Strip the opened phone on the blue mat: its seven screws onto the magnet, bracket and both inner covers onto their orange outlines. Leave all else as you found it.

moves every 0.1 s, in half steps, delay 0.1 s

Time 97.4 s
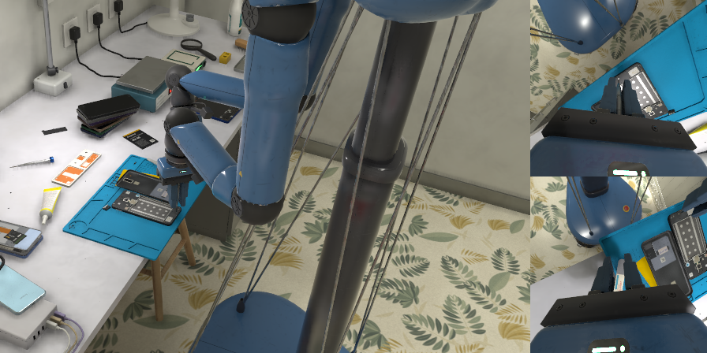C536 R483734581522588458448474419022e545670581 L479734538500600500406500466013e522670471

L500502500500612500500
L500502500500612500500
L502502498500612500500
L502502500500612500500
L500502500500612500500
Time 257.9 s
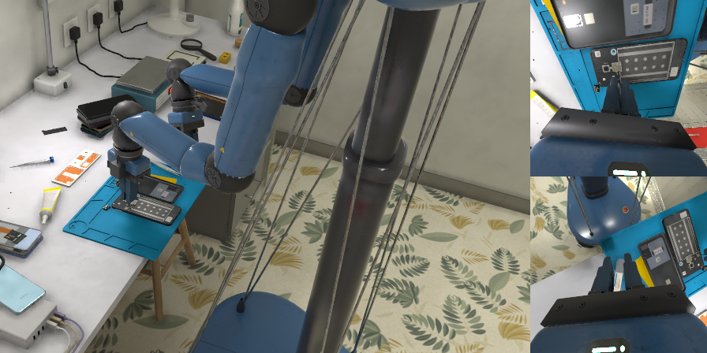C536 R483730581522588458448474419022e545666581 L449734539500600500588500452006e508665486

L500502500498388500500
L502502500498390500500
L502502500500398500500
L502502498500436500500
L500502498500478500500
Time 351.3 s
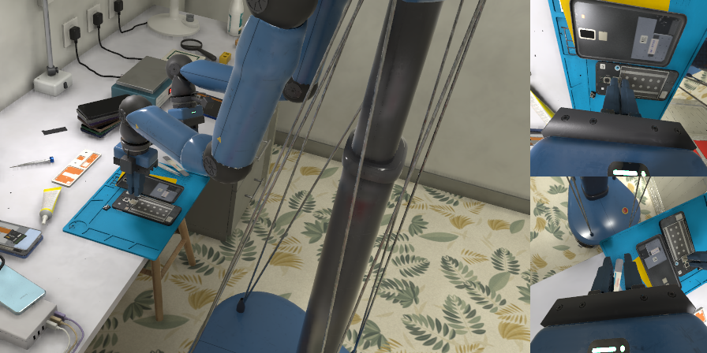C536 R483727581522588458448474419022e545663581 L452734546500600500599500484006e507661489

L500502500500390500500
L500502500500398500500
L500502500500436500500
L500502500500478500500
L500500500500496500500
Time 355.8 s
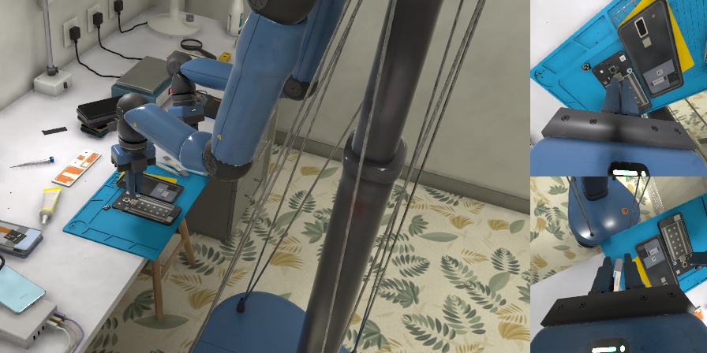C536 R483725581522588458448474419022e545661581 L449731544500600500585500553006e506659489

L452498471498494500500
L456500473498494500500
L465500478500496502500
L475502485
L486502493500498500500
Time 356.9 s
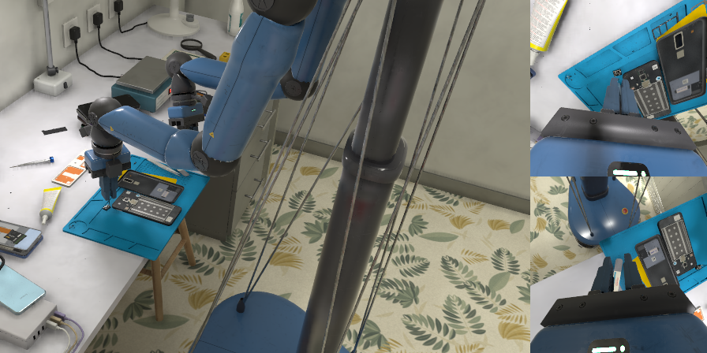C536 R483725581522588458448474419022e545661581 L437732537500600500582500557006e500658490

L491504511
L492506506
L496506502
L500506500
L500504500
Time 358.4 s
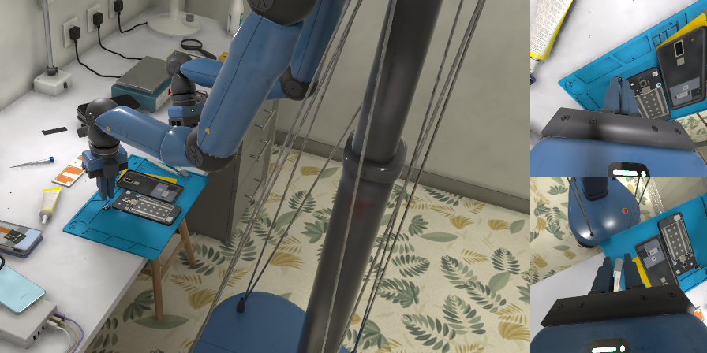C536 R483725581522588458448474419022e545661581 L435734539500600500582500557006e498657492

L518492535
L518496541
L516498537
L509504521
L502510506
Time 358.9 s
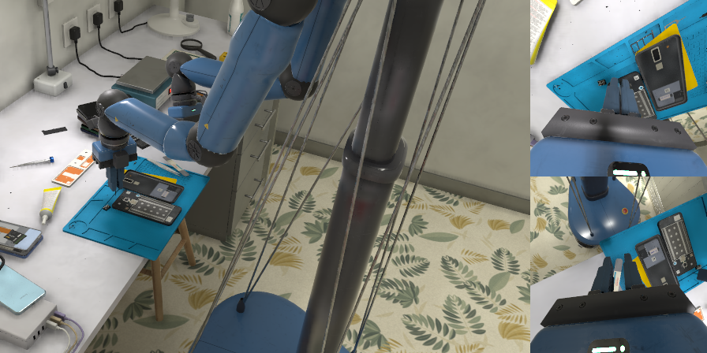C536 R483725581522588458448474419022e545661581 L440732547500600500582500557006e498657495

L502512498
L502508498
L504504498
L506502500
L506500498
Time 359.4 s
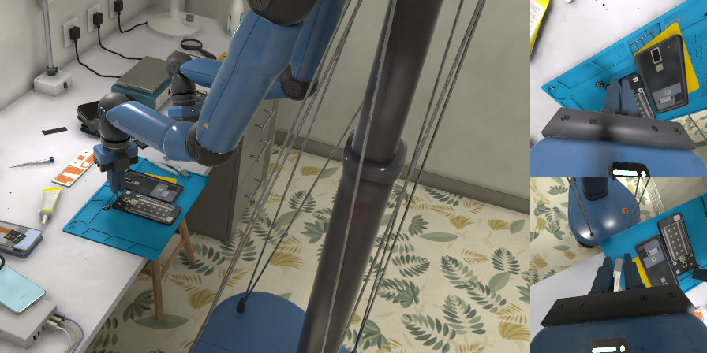C536 R483725581522588458448474419022e545661581 L440735547500600500582500557006e498657495

L508500498
L508500498
L506498498
L502498500
L498498502
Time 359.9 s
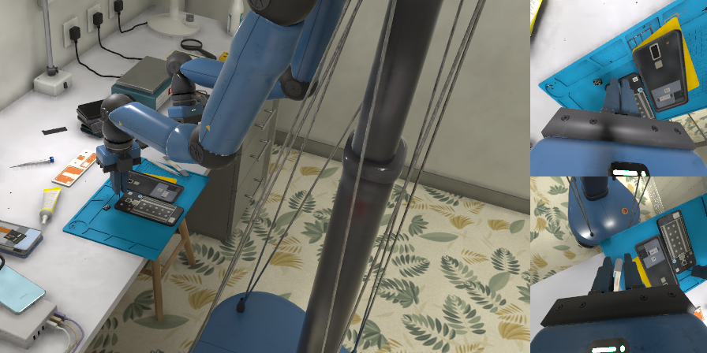C536 R483725581522588458448474419022e545661581 L442735547500600500582500557006e499657494

L496494502
L496490500
L500488498
L508490498
L524494495
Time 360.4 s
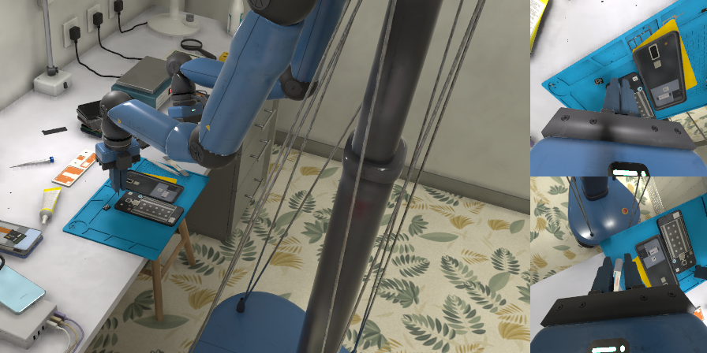C536 R483725581522588458448474419022e545661581 L442733547500600500582500557006e499657494

L539500490
L537502490
L526502492
L512500497
R500500500
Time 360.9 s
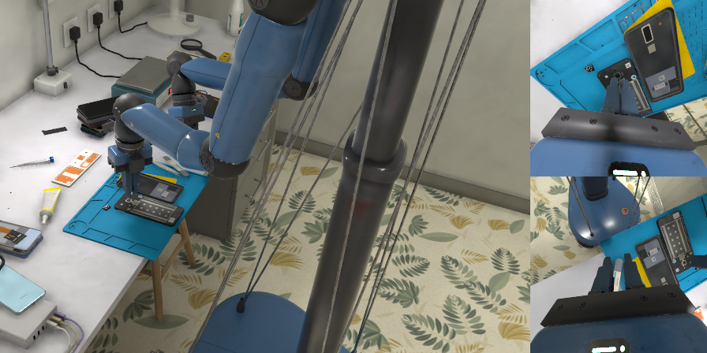C536 R483725581522588458448474419022e545661581 L450733545500600500582500557006e505659490

hold
L500500500
hold
hold
L502502500
L502504500
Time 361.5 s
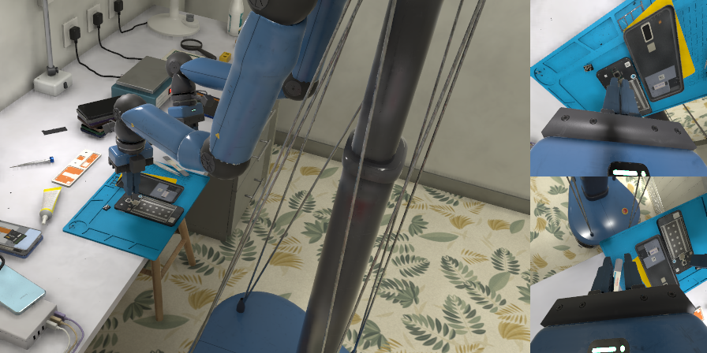C536 R483725581522588458448474419022e545661581 L450733545500600500582500557006e505659490

L502506500
L500506500
L500504500
hold
L504500498
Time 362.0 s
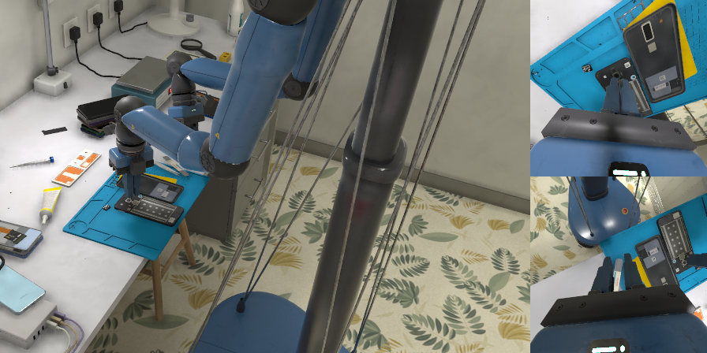C536 R483725581522588458448474419022e545661581 L450734545500600500582500557006e505659490

L506500498
L506500498
L506500498
L508500498
hold
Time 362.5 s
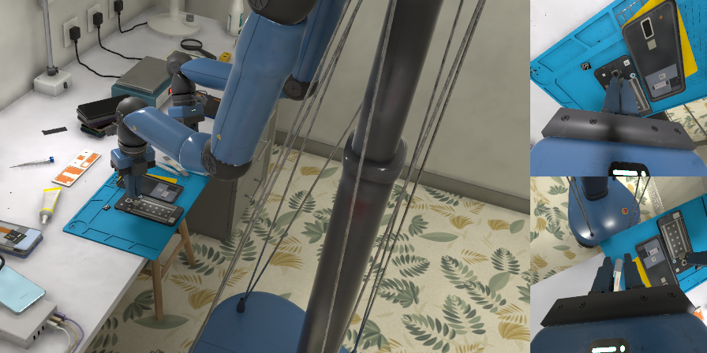C536 R483725581522588458448474419022e545661581 L451734544500600500582500557006e506659489

L504500498
hold
L502500500
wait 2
L498498500
L498494500500502502500
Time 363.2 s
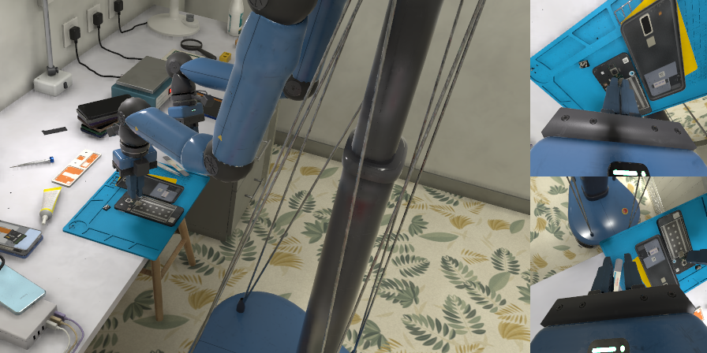C536 R483725581522588458448474419022e545661581 L452734544500600500582500557006e507660488

L504484494502508508500
L511480485503516514500
L515488479505528522500
R500498498500496502500 L519498477506536530500
R498494496499484510500 L521504477504536534500
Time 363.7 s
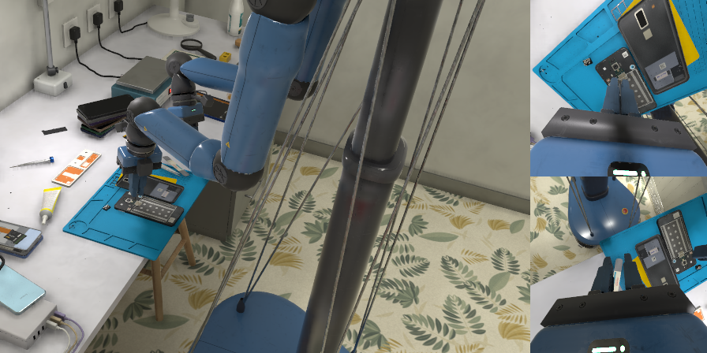C536 R483725581522588458448474419022e545661581 L454731542490599503588507547006e514661482

R494492492497468518500 L521504477500538534500
R489498485496444528500 L519502477498538536500
R485506479494424538500 L519502477498536536500
R483510477494414540500 L521502477496534536500
R483512477494408540500 L521502477492534537500
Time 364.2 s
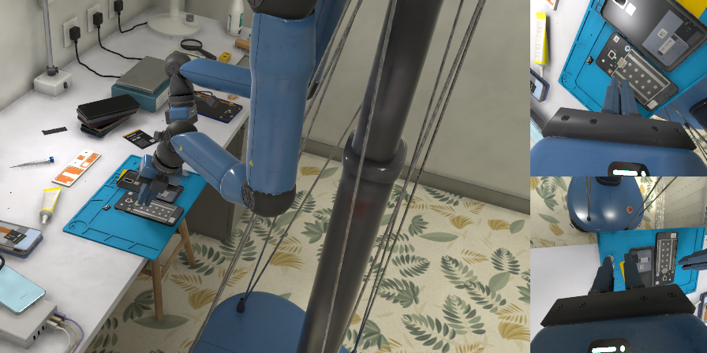C536 R481725578519591463491465407022e546661580 L459732535461591512592538514006e527660464

R481510477496406538500 L521502477490532535500
R481510477498406536500 L519500479490528533500
R481512477498406534500 L515500483492522529500
R483512477498404532500 L513500485493518524500
R483510477500404528500 L509500489495512516500
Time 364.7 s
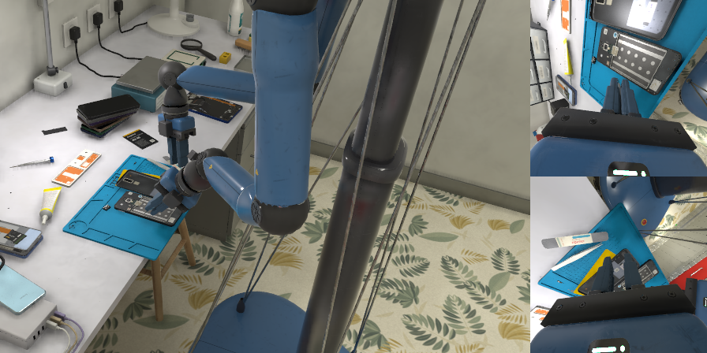C536 R476728571513596475576474441022e547661579 L464732529438576519575565486006e531657450

R483510477502404526500 L506500494497506510500
R481512477503404524500
R481512477505402522500 L500500498498502502500
R483510477505402520500 L500500500
R483510477507402518500
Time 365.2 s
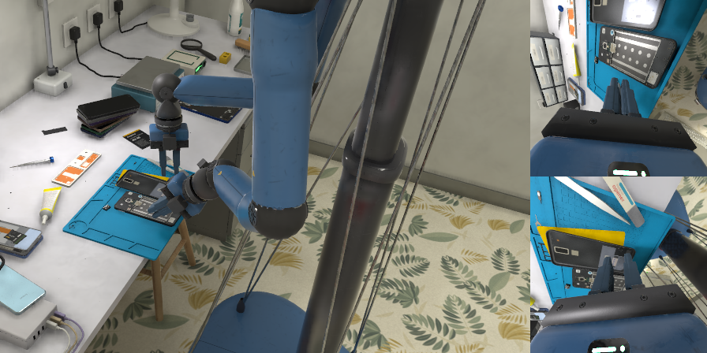C536 R470732564506599489593498536022e545661578 L466732528432571522567571478006e530656447

R480510473509400516500
R478510463509404512500
R475512447506426508500
R474512435506450506500
R476510437504474502500
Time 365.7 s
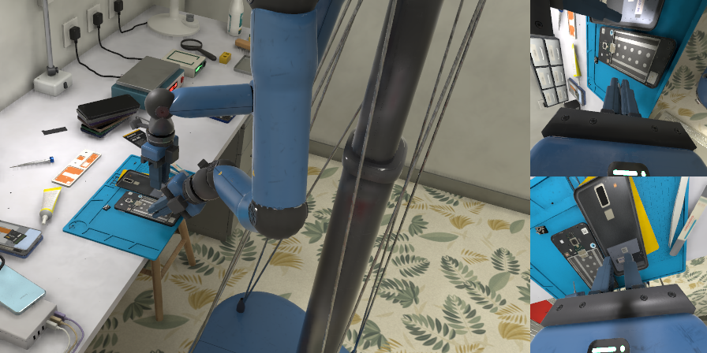C536 R465735555501600498541501591022e540661575 L466732528432571521567571478006e530656447

R483508445500492500500
R488504461
R492502474
R497500488
R500500496
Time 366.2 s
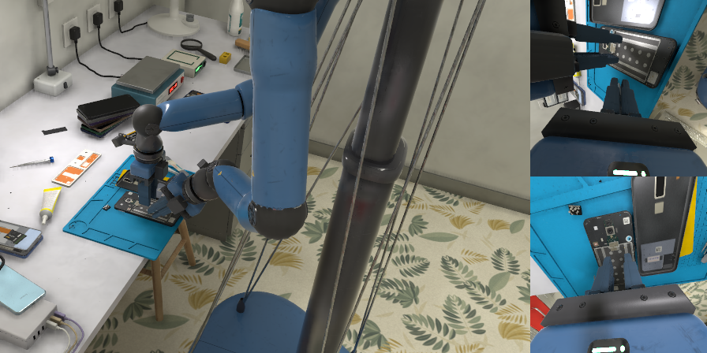C536 R460737542500600500530500595022e532659571 L466732528433571522567571478006e530656447

hold
R500500500
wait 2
R496506502
R492512504500498500500
R492514504
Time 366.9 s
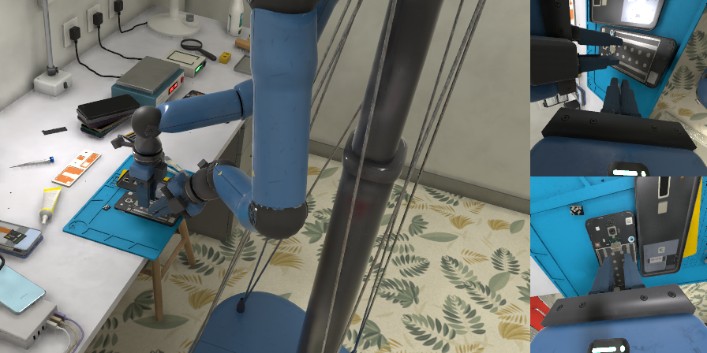C536 R459738542500600500529500596022e531659570 L466732528432571521567571478006e530656447

R496516502
R498514500
R500508500
hold
hold
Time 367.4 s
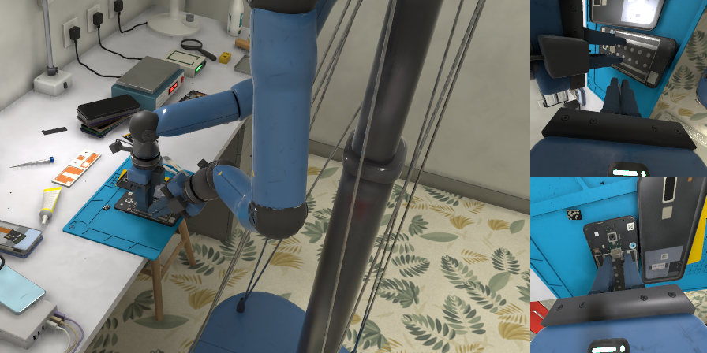C536 R458741542500600500529500596022e529658570 L466732528432571521567571478006e530656447

R500500500500500500492
hold
hold
R500500500500500500495
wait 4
R500498500
R500494500
R500488500
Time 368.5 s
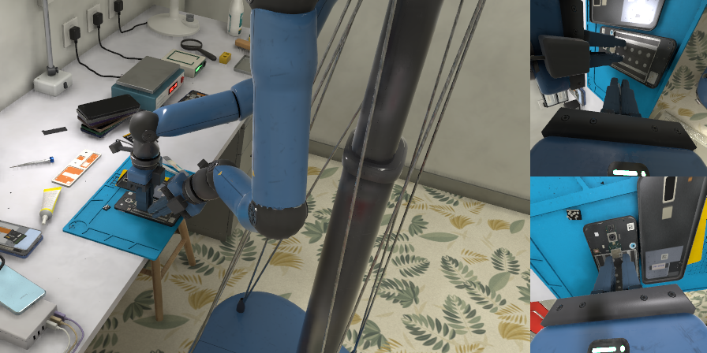C536 R458741542500600500529500596017e529658570 L466732528432571521567571478006e530656447

R500482500
R500480500
R502484502
R502488500
R500490500
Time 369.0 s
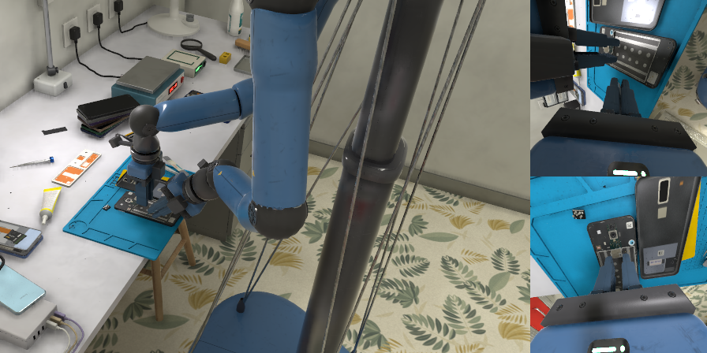C536 R458737542500600500529500596017e531659570 L466732528432571522567571478006e530656447

hold
hold
R500498500
hold
hold
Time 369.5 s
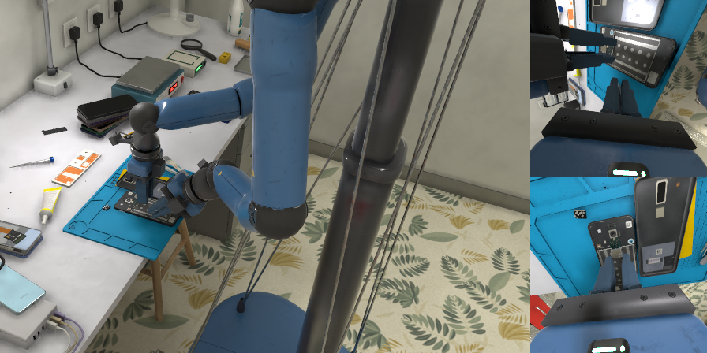C536 R458735542500600500529500596017e531659570 L466732528432571521567571478006e530656447

hold
R487498515 L500478500
R470494532 L500454500
R455488545 L500434498
R443484555 L500424500
R439474560 L500428500
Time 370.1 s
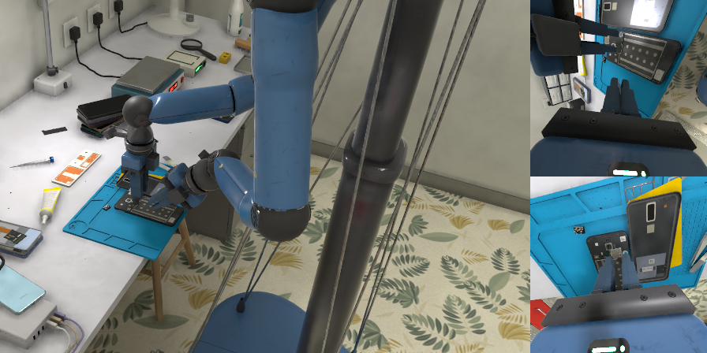C536 R453734548500600500529500596017e527658571 L466723527433571522567571478006e531655444

R439466560 L498442500
R441462560 L498458500
R441458560 L500472500
R441458560 L500486500
R441460558
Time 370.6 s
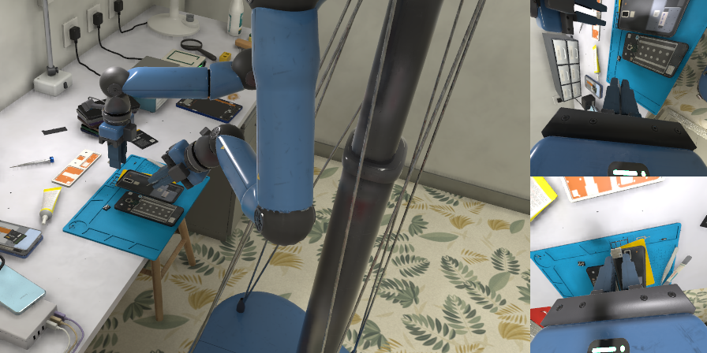C536 R436725565500600500529500596017e514653574 L466709527433571521567571478006e532653441

R445464555
R447466553
R455472545
R462478536
R473484526
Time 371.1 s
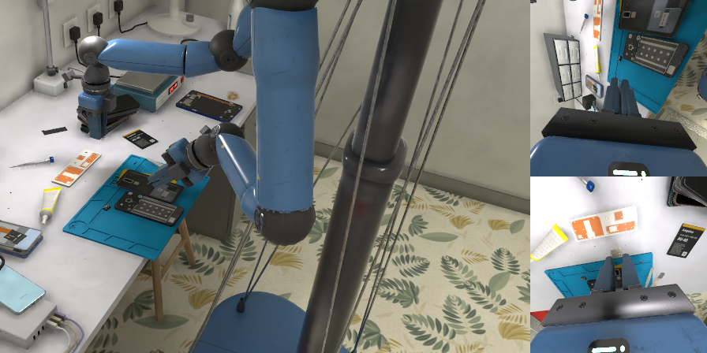C536 R421716580500600500529500596017e500645579 L466709527432571521567571478006e532653441

R483488517
R492494508
hold
hold
R502502500
R502510500e502508500 L500508500e500508500
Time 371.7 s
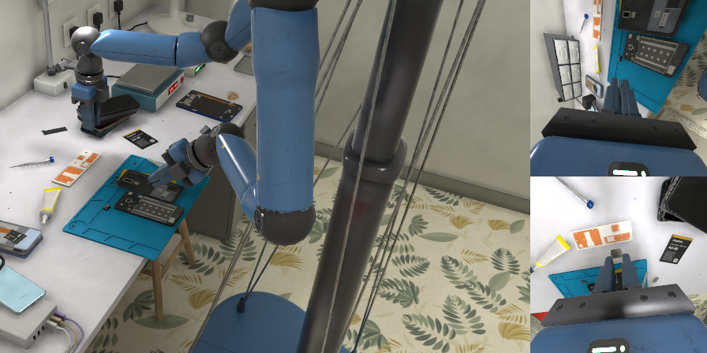C536 R417713584500600500529500596017e496642581 L466709527432571522567571478006e532653441

R500524500e500524500 L500522500e500524500
R500538500e500538500 L500538500e500538500
R500548500e500542500 L500548500e498544502
R500552500e498540500 L500552500e498542502
R500544500e500540500 L500544500e498542502
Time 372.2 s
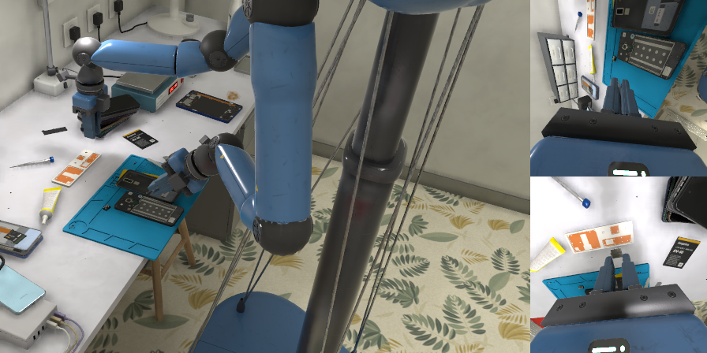C536 R417722584500600500529500596017e496649581 L466717527432571521567571478006e532661441

R500538500e500542500 L502538500e500540500
R500540500e500542500 L502540500e500542500
R500540500e500542500 L500542500e500542500
R500536500e502542500 L500536500e500542500
R500526500e504544500 L500526500e500540498
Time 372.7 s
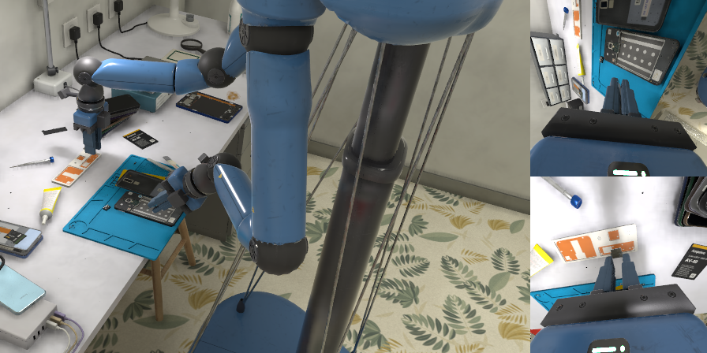C536 R417734584500600500529500596017e495660581 L466729527432571521567571478006e532672441

R500512500
hold
hold
hold
hold
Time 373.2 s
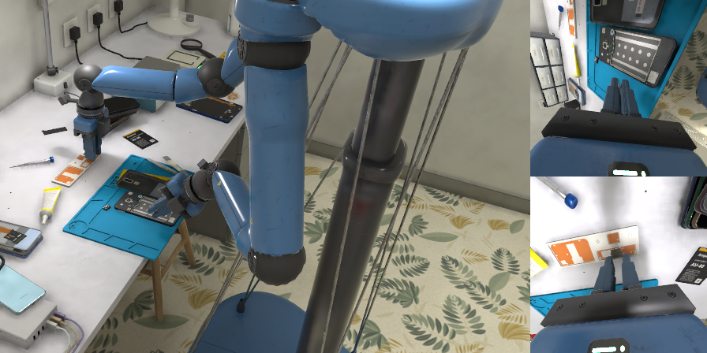C536 R417737584500600500529500596017e496666581 L466732527432571522567571478006e532677441

R494504500
R488506503
R484508505
R480510505
R484510503
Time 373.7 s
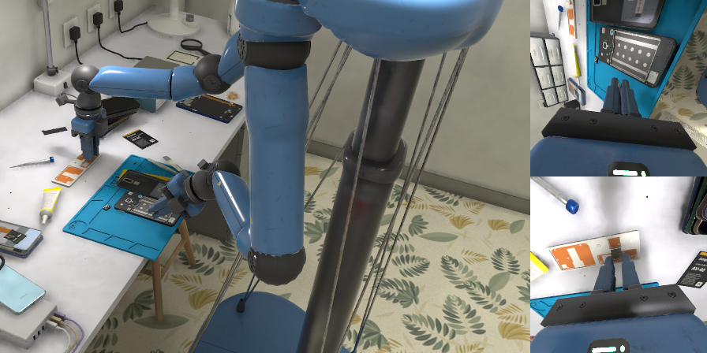C536 R415738585500600500529500596017e493663581 L466732527432571521567571478006e532677441

R490510503500498500500
R496508500
R500506500
hold
R500500500
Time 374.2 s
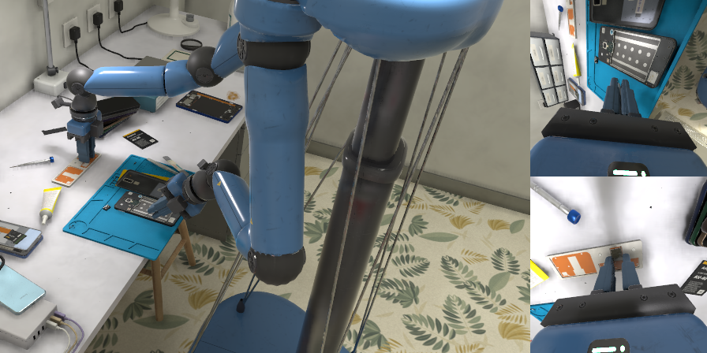C536 R412741585500600500528500596017e489660581 L466732527433571522567571478006e532677441

hold
hold
R500500500500500500510
R500500500500500500506
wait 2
R500498500
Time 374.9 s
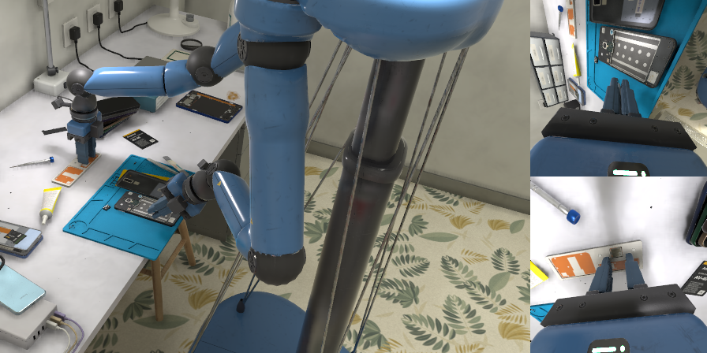C536 R412741585500600500528500596027e488659582 L466732527432571521567571478006e532677441

R500496500
R502494500
R502490500
R500486500
R500486500
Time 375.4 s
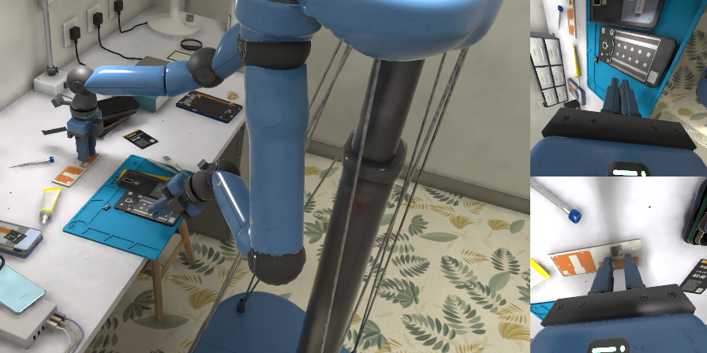C536 R412739585500600500528500596023e489660581 L466732527433571521567571478006e532677441

R502488500
R500492500
R500496500
hold
hold
R515494485500500498540
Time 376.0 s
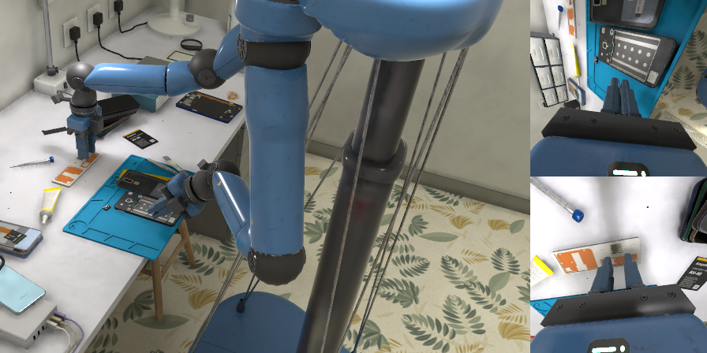C536 R412737585500600500528500596023e490661581 L466732527432571521567571478006e532677441

R534490466498500494540
R551492447495502490540
R564494434495502488540
R572498428497500488538
R574500426497500486500
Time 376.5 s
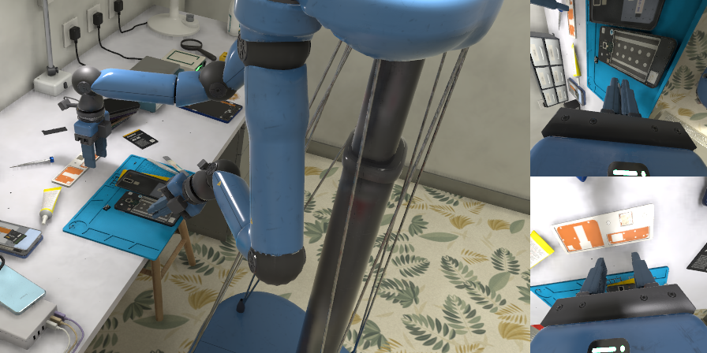C536 R423735575506600498529500596053e498668577 L466732527433571521567571478006e532677441

R572500426495502484500
R572502426495502484500
R570504430495500486500
R564506434495500488500 L500500502
R553510445495502488500 L499500514
